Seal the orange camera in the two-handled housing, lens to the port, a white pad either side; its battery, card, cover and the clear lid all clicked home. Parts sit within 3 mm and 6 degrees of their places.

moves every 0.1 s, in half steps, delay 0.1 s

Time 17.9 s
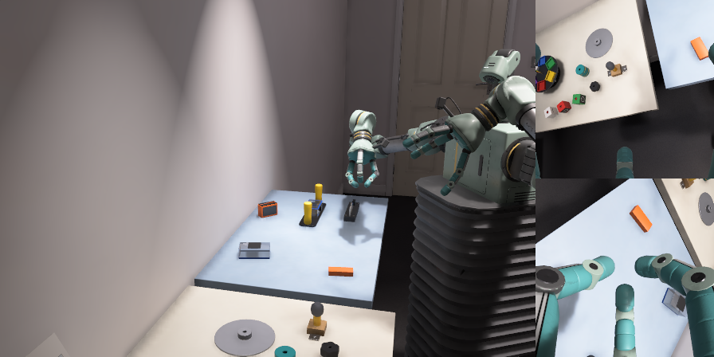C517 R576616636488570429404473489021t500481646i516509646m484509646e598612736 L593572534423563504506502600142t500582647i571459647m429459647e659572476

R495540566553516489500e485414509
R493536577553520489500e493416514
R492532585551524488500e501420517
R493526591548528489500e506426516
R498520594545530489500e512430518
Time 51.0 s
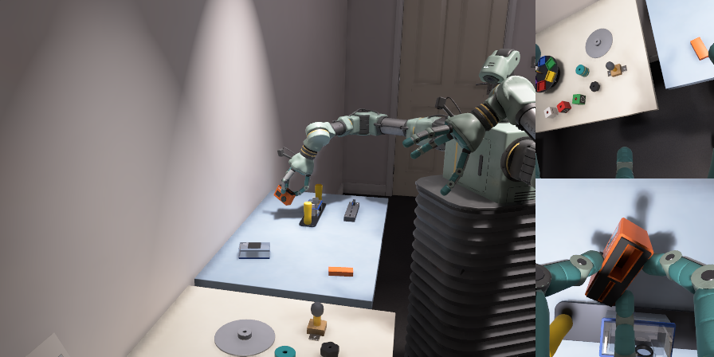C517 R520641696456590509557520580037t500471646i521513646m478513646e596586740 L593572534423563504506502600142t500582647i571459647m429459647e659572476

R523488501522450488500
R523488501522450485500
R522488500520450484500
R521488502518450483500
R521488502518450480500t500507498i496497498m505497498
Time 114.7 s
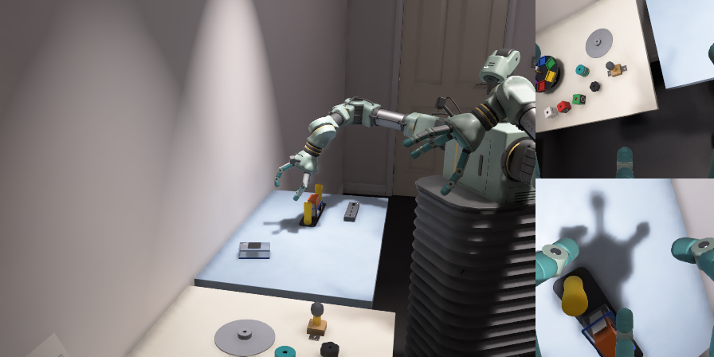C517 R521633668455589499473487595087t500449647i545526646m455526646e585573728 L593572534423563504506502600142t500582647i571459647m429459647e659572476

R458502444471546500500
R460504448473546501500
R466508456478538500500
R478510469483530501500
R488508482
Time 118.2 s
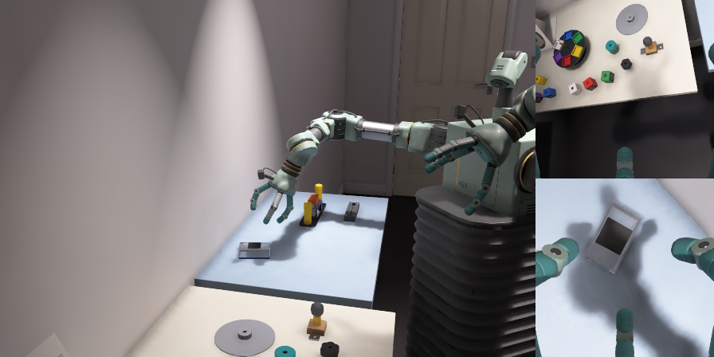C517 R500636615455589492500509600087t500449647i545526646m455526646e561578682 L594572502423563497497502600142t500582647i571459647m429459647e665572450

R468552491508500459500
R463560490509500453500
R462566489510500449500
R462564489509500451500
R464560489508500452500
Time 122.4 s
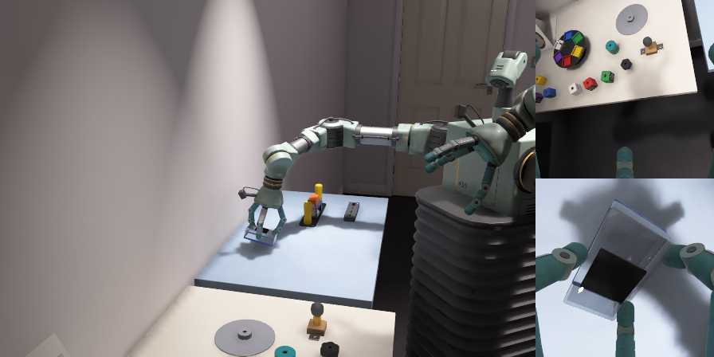C517 R497651623476597498525508597068t500456646i536522646m465521646e558583677 L594572502423563497497502600142t500582647i571459647m429459647e665572450

R549470561485536533500
R552468570485540523500
R556466578485544512500
R559464582485548505500
R559464585486550500500i497494499m502495500
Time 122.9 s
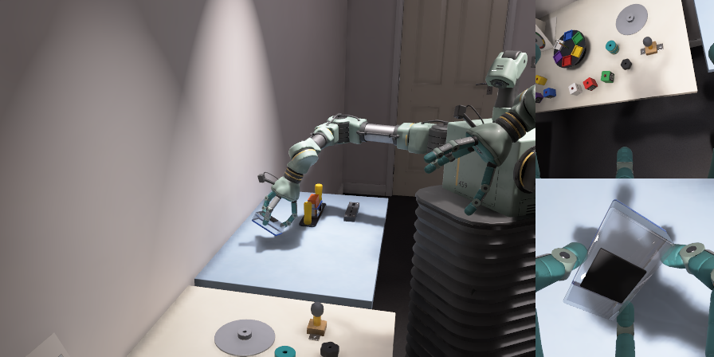C517 R505645634456590497543523587068t500456646i536521646m465521646e568583695 L594572502423563497497502600142t500582647i571459647m429459647e665572450

R559464585485550497500
R560466587485550497500
R560466587485550497500
R560470587487550498500
R560472587488550497500
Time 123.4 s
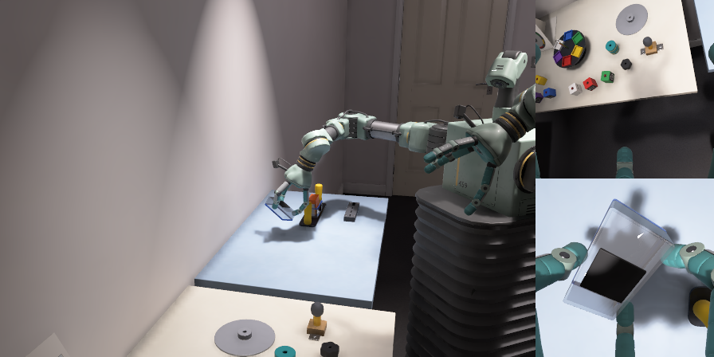C517 R516639650457590502568531567068t500456646i536521646m465521646e579582708 L594572502423563497497502600142t500582647i571459647m429459647e665572450

R560474587487550498500
R560474587487550498500
R561476588488550500500
R561478588488550500500
R560482587489550495500
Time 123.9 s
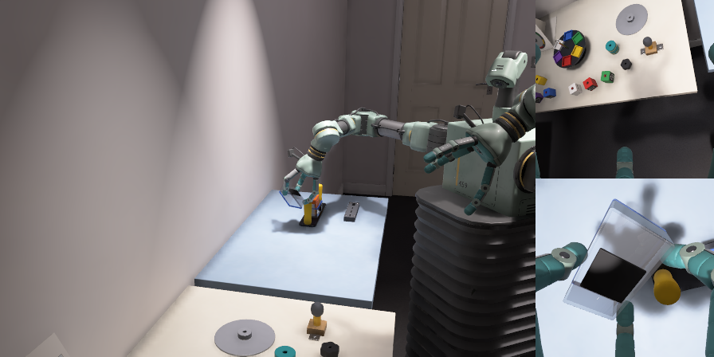C517 R527635666459591508585535539068t500456646i536521646m465521646e592583718 L594572502423563497497502600142t500582647i571459647m429459647e665572450

R558484583488548490500
R550490576486544481500
R545494570484540473500
R540498562483536467500
R538502559481534463500
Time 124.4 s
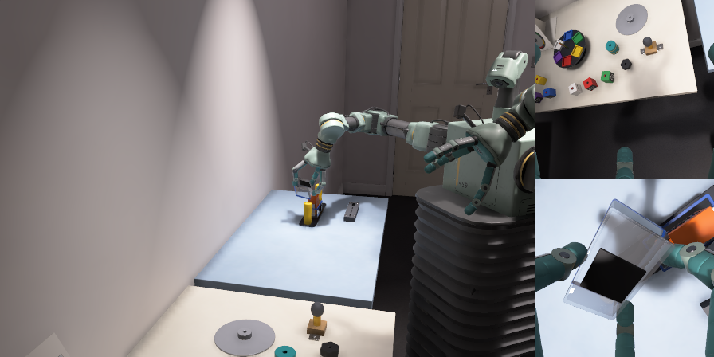C517 R537633681469594512595530509068t500456646i536521646m465521646e604583725 L594572502423563497497502600142t500582647i571459647m429459647e665572450

R537508556481534463500
R536518555480536465500
R532532550484536470500
R525544538487534477500
R517548525493526486500
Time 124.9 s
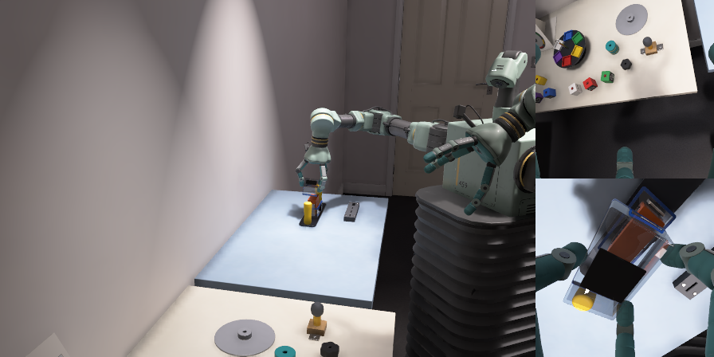C517 R544635692492600504599508485068t500456646i536521646m465521646e608584727 L594572502423563497497502600142t500582647i571459647m429459647e665572450

R510546514496518492500
R506532506
R503518502m501495499
hold
hold
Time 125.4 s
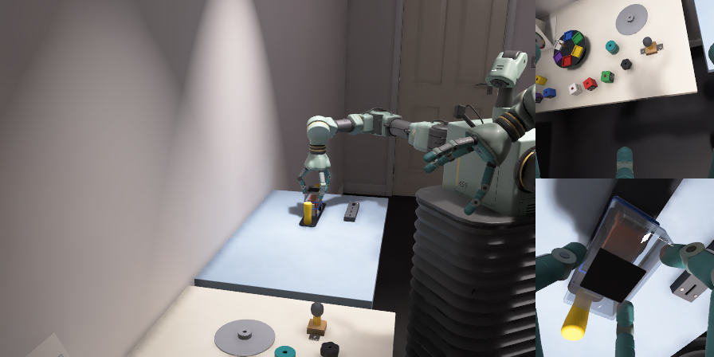C517 R546643695499600500596501473068t500456647i536521646m465521646e609584727 L594572502423563497497502600142t500582647i571459647m429459647e665572450

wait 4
R502496497
R501496496
hold
hold
hold
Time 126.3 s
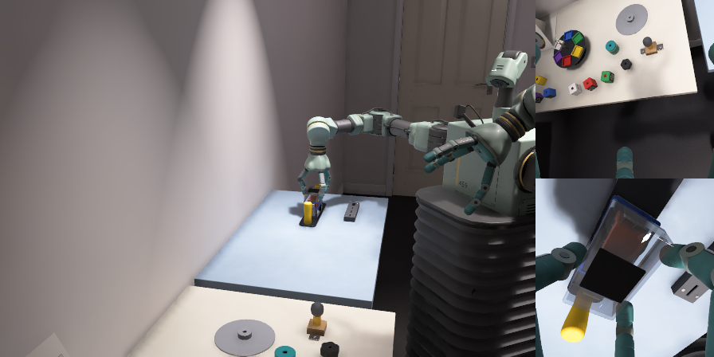C517 R546644695499600500596501473068t500456647i536521646m465520646e609584727 L594572502423563496497502600142t500582647i571459647m429459647e665572450

R503496499
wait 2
R504498501499498502500
R504500501499496502500
R504504501
R503506502
R502510501
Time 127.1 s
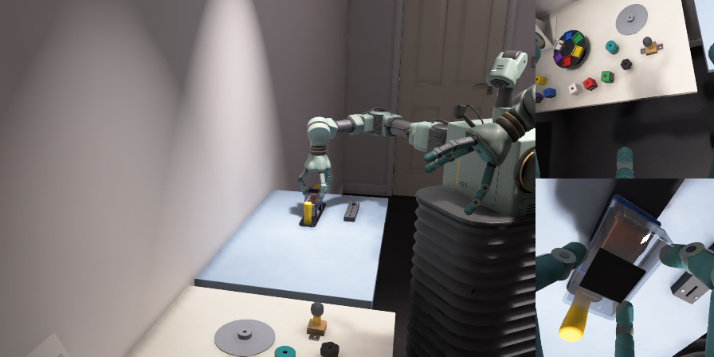C517 R546644695499600500597501474068t500456647i536521646m465520646e610584727 L594572502423563497497502600142t500582647i571459647m429459647e665572450

R502510501
R503512499
R501512498
R501512498
R501510498
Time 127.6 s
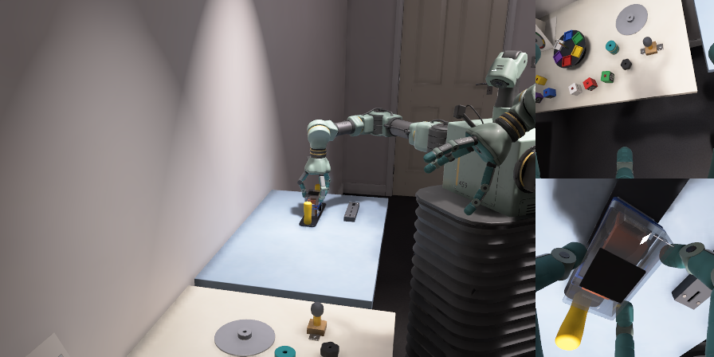C517 R546647695499600500597501474068t500456647i536521646m465520646e610585727 L594572502423563496497502600142t500582647i571459647m429459647e665572450

R503506499
hold
R503500499
hold
hold
hold
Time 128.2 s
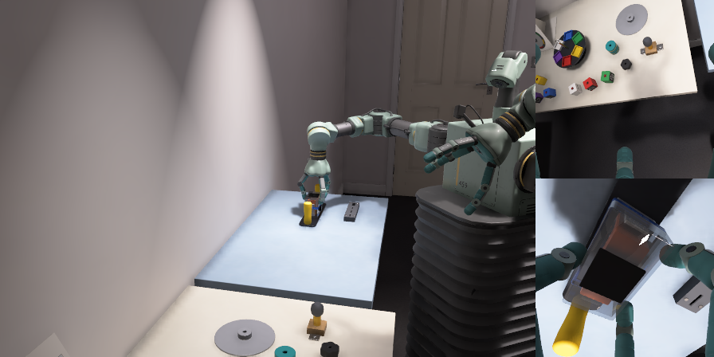C517 R546648695499600500597501474068t500456647i536521646m465520646e610585727 L594572502423563496497502600142t500582647i571459647m429459647e665572450

Rt500513498i492491499m506492499
Rt500518496i486486496m513488496
R503500499t500519496i485485495m515486495
R503506499
R503512499t500518496
R503518499m513487496
R503520499
hold
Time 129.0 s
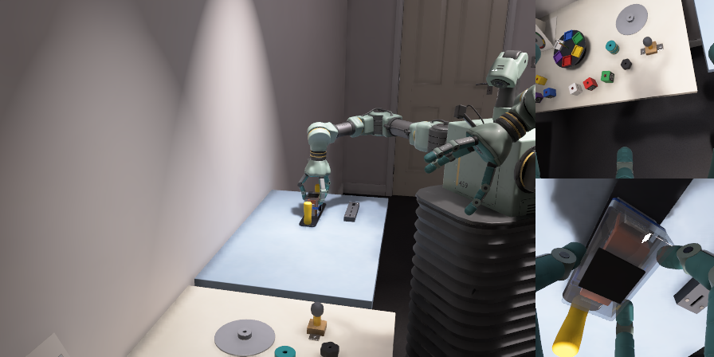C517 R546649695498600500597502474064t500456646i534519645m467519646e610585727 L594572502423563497497502600142t500582647i571459647m429459647e665572450

Ri489486496m511488496
Ri484491496m515491495
hold
hold
Ri490488496m511488496
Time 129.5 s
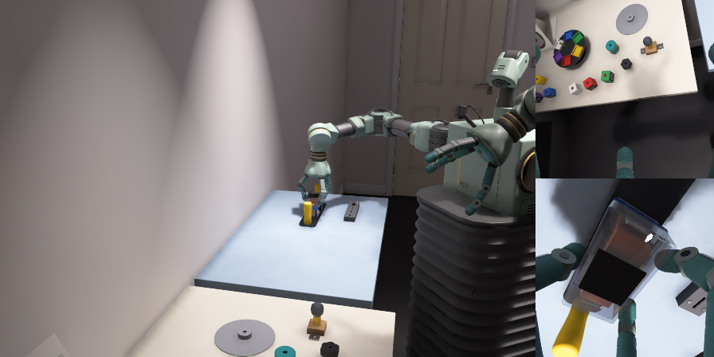C517 R546650695497600500596503474059t500457646i529520645m471520645e610585727 L594572501423563497497502600142t500582647i571459647m429459647e665572450

Rt500524494i483483492m518483492
Rt500528492i477482489m523482489
R504516501m524482489
R504522501
R504526501
hold
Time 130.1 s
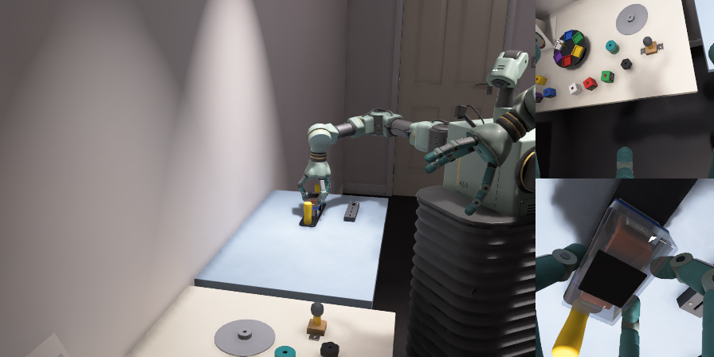C517 R546650695497600500596503474053t500458645i523520644m478520643e610585727 L594572501423563497497502600142t500582647i571459647m429459647e665572450

hold
hold
hold
R506510502t500515497i489490496m510490496
R506500502t500501500i499499500m501499500
R506498502t500499500i501500500m499500500
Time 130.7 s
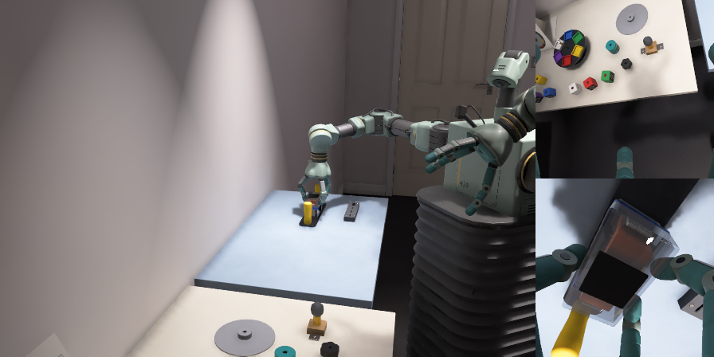C517 R546650695496600500596504474052t500457645i522521644m479521643e610585727 L594572501423563497497502600142t500582647i571459647m429459647e665572450

R504496501t500498500i503501500m497501500
Rt500498500i504501500m496501500
Rt500494500i512504501m488504501
Rt500486501i520506503m480506503
R503494499t500488501i518505503m481505503
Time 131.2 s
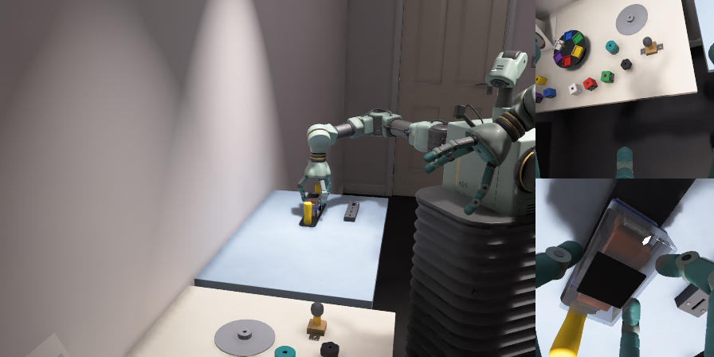C517 R546650695499600500597501474067t500451645i530524644m471524644e610585727 L594572502423563496497502600142t500582647i571459647m429459647e665572450

R500476500t500496501
R503454499t500503500i506500500m494500500
R506426499503500507500t500504500m497500500
R512402493508500513500
R522378488515500524500m499500500e522498510
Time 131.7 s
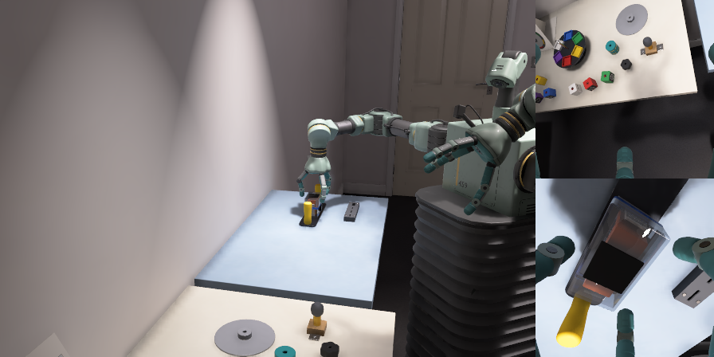C517 R546644695498600500597502474091t500445646i546527647m454527646e610584727 L594572502423563496497502600142t500582647i571459647m429459647e665572450

R532360480520500535500e524500511
R540350476523500541500e522500510
R544352474524500544500e513496506
R543378475521500538500
R535410480516500530500
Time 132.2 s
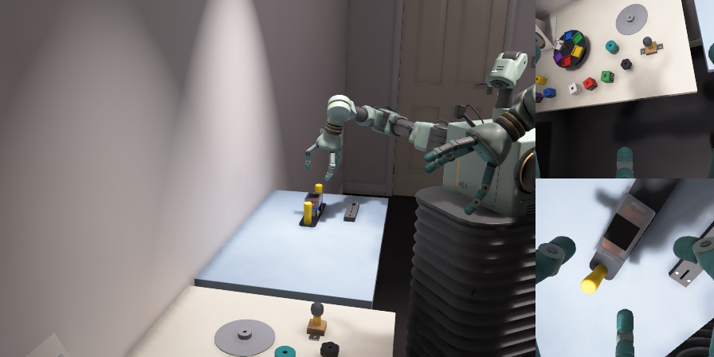C517 R551619692475596513593527477091t500446646i547527646m454527646e615584729 L594572502423563497497502600142t500582647i571459647m429459647e665572450

R524446485510502518500
hold
R507488497502500504500
hold
hold
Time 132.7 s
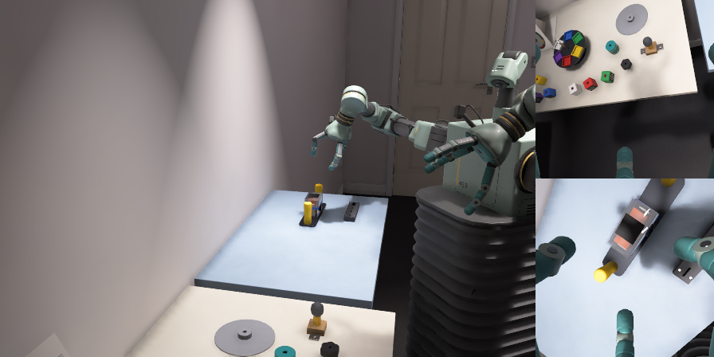C517 R554610689466592519590538478091t500446646i547527646m454527646e615583729 L594572502423563497497502600142t500582647i571459647m429459647e665572450

hold
hold
hold
hold
hold
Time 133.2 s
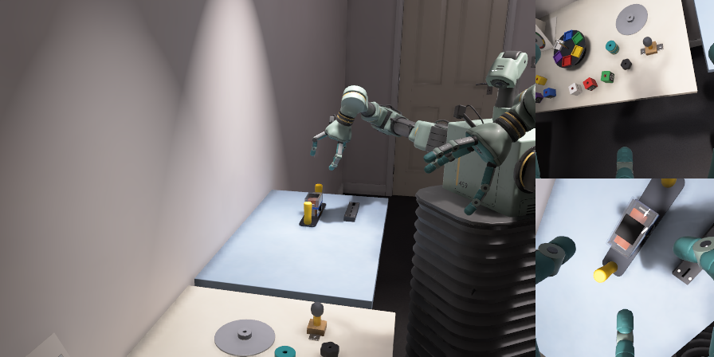C517 R554610690465592519590538478091t500446646i547527646m454527646e615583729 L594572502423563497497502600142t500582647i571459647m429459647e665572450

hold
hold
hold
hold
hold
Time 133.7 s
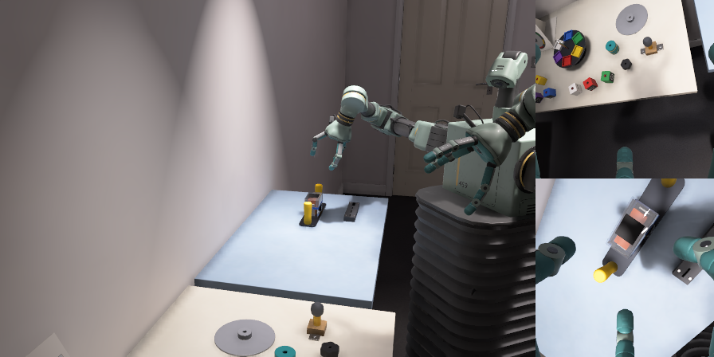C517 R554610690465592519590538478091t500446646i547527646m454527646e615583729 L594572502423563497497502600142t500582647i571459647m429459647e665572450

done
